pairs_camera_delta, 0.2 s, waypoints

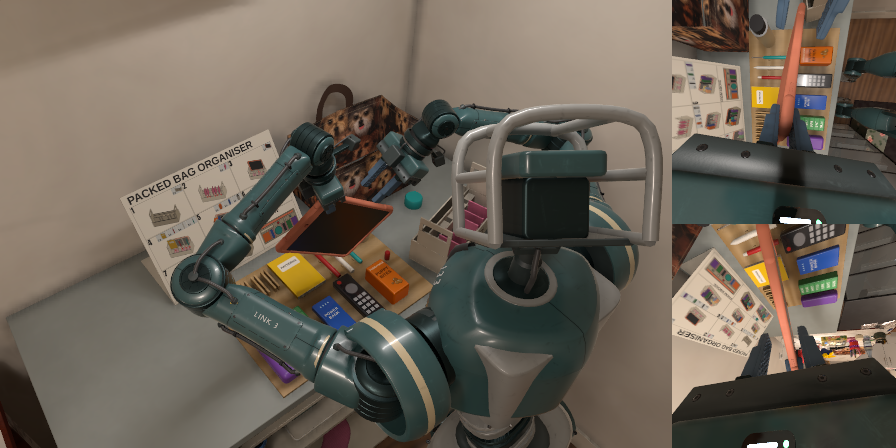R 80 -74 1150, -62 65 44, 48 76 -45, 38. L -18 -42 1101, 11 46 88, 46 76 -46, 14. Base. Camera 1102, 1 -70 -72

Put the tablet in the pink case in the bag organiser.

R: position x=-21 y=+25 z=+21 rotation rx=-5.6 ry=-8.3 rz=+5.8 | L: position x=-1 y=-1 z=-1 rotation rx=-0.3 ry=+0.2 rz=-0.4 grip=-12 | base forward=+0 left=+0 turn_left=+0.0
